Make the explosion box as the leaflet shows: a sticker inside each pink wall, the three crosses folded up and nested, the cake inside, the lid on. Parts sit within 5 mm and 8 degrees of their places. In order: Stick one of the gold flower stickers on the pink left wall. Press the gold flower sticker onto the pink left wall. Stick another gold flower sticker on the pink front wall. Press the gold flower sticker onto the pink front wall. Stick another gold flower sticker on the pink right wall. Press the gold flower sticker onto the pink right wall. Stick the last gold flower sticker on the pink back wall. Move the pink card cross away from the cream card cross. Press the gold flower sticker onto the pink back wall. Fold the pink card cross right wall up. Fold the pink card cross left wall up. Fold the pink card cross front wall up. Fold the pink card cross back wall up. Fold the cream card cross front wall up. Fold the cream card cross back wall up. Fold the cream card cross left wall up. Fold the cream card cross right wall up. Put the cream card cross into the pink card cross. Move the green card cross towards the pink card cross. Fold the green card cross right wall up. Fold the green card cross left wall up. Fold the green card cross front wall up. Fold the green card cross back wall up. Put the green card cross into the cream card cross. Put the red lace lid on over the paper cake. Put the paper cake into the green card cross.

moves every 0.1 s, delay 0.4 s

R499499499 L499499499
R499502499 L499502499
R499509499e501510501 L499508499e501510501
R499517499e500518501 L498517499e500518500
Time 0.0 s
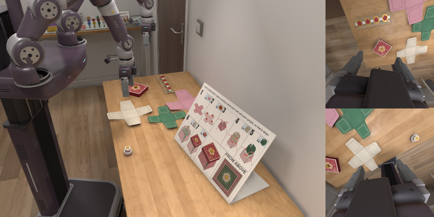C533 R454657529500600500490500400094e426538508 L472637624500600500490500400094e432530597

R499522499e500523500 L498522499e500523500
R499520499e499522500 L499520499e500522500
R499515499e499517499 L499514499e499518499
R499507499 L499506499
hold
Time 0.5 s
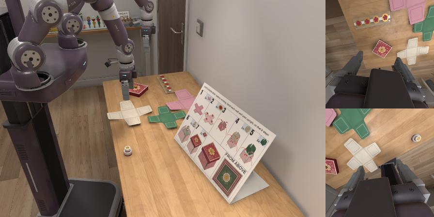C533 R454662529500600500490500400094e427542508 L472642624500600500490500400094e432534597

hold
hold
hold
L503510497500492500460
L509522495500483500460
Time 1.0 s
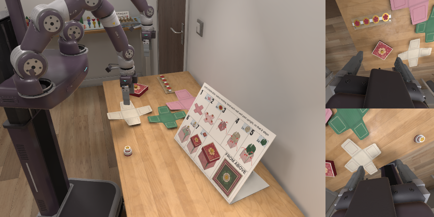C533 R454667529500600500490500400094e426548508 L472647624500600500490500400094e432541596

L516537493501473500463
L521548491501464499500
L523555490500459499500
L524556490500459499500
L524555490501459499500
R498499499 L523553489501460499500
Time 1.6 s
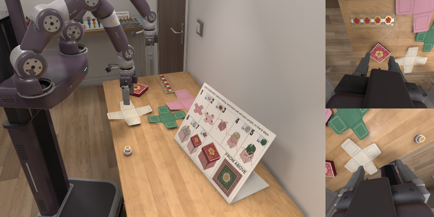C533 R454668529500600500490500400094e426548508 L476656623499600500512500401053e437547598

L518542491501468498500
L512530494500477498500
L506515497500488498500
L502505498500495499500
hold
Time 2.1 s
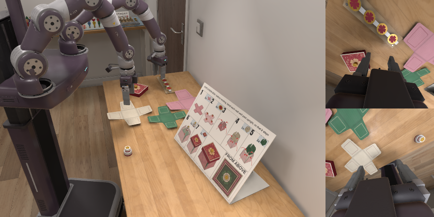C533 R454668529500600500490500400094e426548508 L489685619498600500575501434052e452572599

hold
hold
hold
L499498499
L499497499
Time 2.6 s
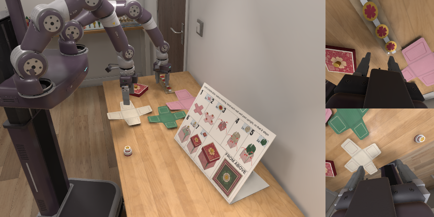C533 R454668529500600500490500400094e426548508 L492693617500600500588500452052e455580598

hold
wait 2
B503500504
B512498514
B525497530
B538496545
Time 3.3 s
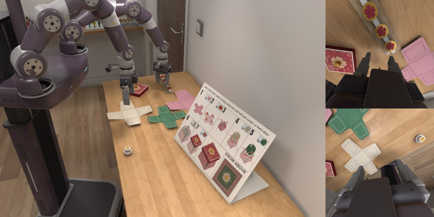C533 R454668529500600500490500400094e426548508 L492693617500600500588500452052e455580598

B549495558
B556495566
R501500500 B559495571
B559495571
B555495567
